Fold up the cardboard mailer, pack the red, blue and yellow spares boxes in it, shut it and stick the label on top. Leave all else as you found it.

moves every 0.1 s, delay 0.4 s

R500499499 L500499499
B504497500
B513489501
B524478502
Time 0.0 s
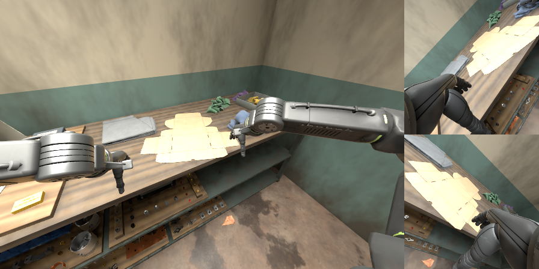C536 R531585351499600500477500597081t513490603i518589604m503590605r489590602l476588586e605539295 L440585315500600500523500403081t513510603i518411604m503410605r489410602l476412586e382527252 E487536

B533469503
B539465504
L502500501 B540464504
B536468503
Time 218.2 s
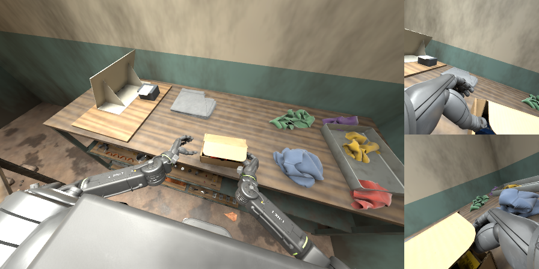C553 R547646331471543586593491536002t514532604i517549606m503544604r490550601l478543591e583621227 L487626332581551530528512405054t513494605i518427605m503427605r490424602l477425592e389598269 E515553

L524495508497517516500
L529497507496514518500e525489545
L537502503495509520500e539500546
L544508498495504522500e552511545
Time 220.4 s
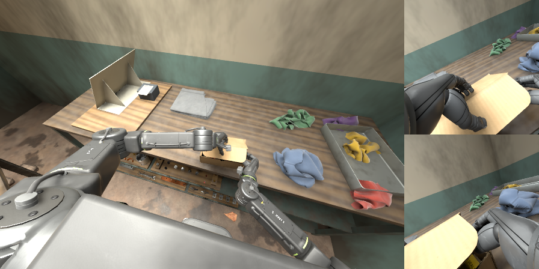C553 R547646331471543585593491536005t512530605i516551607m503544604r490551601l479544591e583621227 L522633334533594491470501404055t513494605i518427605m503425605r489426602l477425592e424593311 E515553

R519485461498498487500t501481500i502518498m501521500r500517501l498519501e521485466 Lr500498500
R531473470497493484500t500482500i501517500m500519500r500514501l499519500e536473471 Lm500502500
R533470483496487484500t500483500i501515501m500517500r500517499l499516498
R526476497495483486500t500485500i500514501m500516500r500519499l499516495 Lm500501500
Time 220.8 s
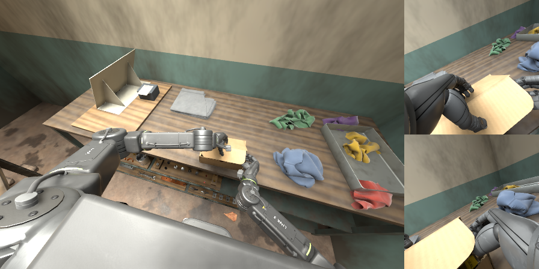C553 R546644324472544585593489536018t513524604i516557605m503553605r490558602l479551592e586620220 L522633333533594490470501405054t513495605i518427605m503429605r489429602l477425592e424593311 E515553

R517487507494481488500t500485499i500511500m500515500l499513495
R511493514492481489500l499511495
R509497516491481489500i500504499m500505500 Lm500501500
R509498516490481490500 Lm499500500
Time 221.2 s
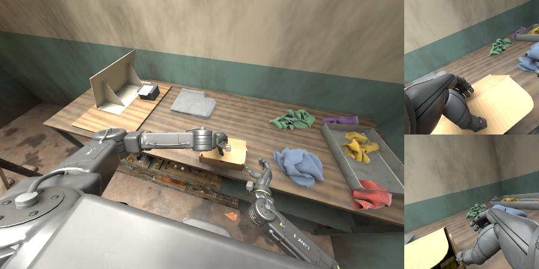C553 R555637315473551582587477543058t513504605i518576605m503574605r490575603l477573592e595613213 L522633334533594490470501404054t513494605i518427605m504429605r489427602l477425592e424593311 E515553

R509499517489481491500 Lm500499500
R508498517488481491500
R507498518488481491500 Lm500499500
R507498518487481491500 Lt499499499
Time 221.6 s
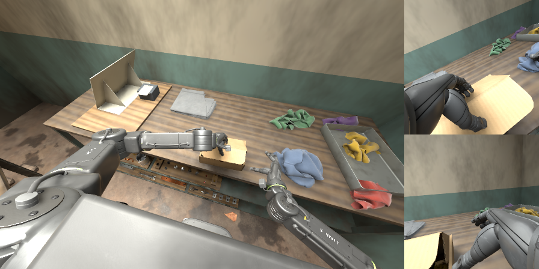C553 R560635319463563568569470566081t513490603i518588605m503589605r490590602l476588586e609601218 L522633333533594490470500404054t513495605i518427605m504429605r489427602l477425592e424593311 E515553

R507499518487481491500
R507499518487482491500 Lm500499500
R506499518487482491500
R506499518486482491500
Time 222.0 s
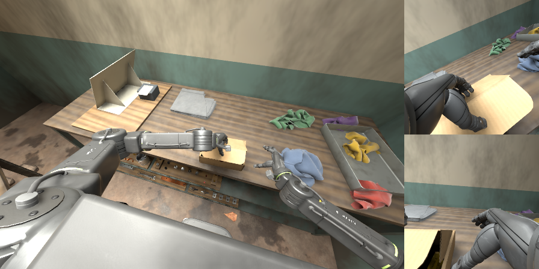C553 R562635325457576549550474583081t513489603i518589604m503589605r490590602l476588586e616592227 L522633333533594490470500404054t513495605i518427605m504428605r489427602l477425592e424593311 E515553

R505499519486482491500
R504500519486482492500
R503500519486482492500 Lt500500501
R503500520486482492500
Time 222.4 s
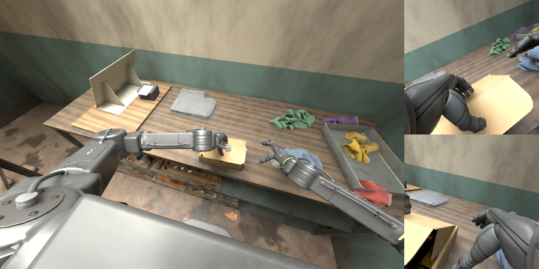C553 R564636330457585530531482593081t513489603i518589604m503589605r490590602l476588586e618585235 L522633333533594490471500404054t512494604i518427605m503427605r489427602l477425592e424593311 E515553

R502501520486482492500
R501501521486482492500
R499503521486482493500
R497504522486481494500
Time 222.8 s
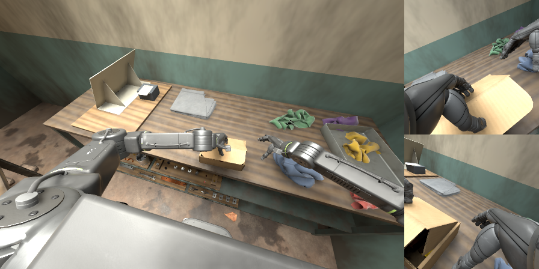C553 R567636336462592507509496599081t513489603i518589604m503589605r490590602l476588586e619577247 L522633333533594490471500404054t512494604i518427605m503427605r489427602l477425592e424593310 E515553

R492507522487481498500
R485510523489483502500
R476516522491487509500
R469521522493492515500
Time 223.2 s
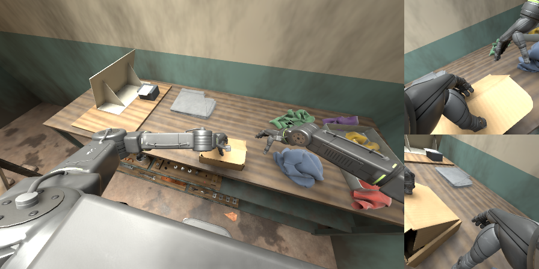C553 R568637342471595484489513599081t513489603i518589604m503589605r490590602l476588586e614573261 L522633333533594490471500404055t513494605i518427605m503427605r489427602l477425592e424593310 E515553

R465525519494497517500
R464530514496500515500
R469529506498501510500
R478523496
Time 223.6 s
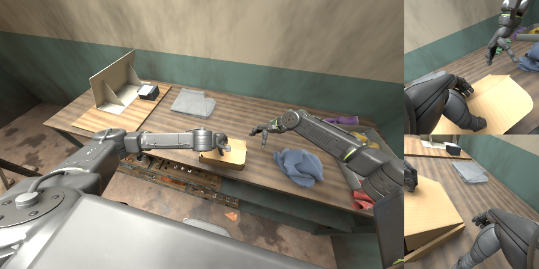C553 R564641350475590465469526591081t513489603i518589604m503589605r490590602l476588586e603576274 L522633333533594490471500404055t513494605i518427605m503427605r489427602l477425592e424593310 E515553

R487517491e496508499 Lt499500499
R494515491
R498512495
hold
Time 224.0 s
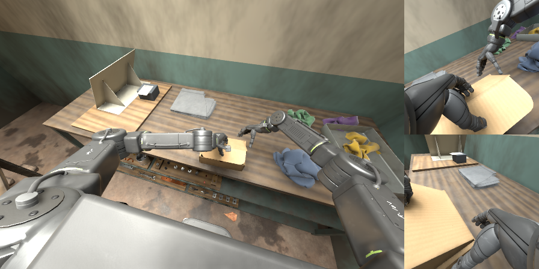C553 R552650355460582459461526588081t513489603i518589604m503589605r490590602l476588586e587585283 L522633333533594490471500404055t513494605i518427605m503427605r489427602l477425592e424593310 E515553

R499503498
R499502497500500500500
Rt497503501 Lt500500501
hold
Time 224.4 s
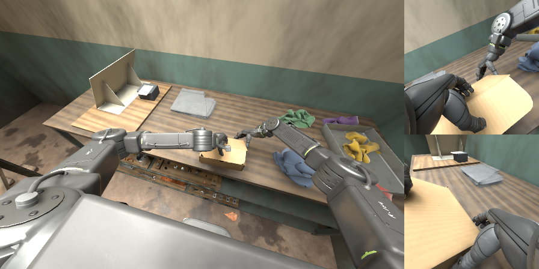C553 R549656353459582459462525589081t514489603i518589604m503589605r490590602l476588586e586587282 L522633333533594490471500404055t512494604i518427605m503427605r489427602l477425592e424593310 E515553

L500500498502500500500t501500501
R500503498t497504501 L500500497507503500500
R500505498t496504501 L500501496514507500500
R500506498 L499502496519509500500
